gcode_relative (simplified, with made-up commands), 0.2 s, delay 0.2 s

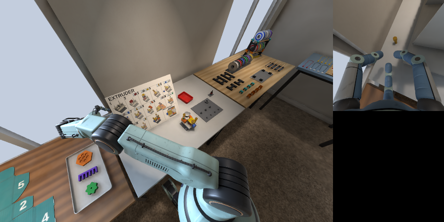R 640 205 862, 43 -74 -52, -77 0 -63, 29, tips 0 -23 146, 19 11 147, -19 11 147. Base. Head -36 51. Camera 37 166 1463, 51 -37 -78, -59 -81 0

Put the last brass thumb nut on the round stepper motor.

G91 G1 X2.6 Y-23.4 Z-7.3 A7.6 B-13.2 C-13.4 S28.8
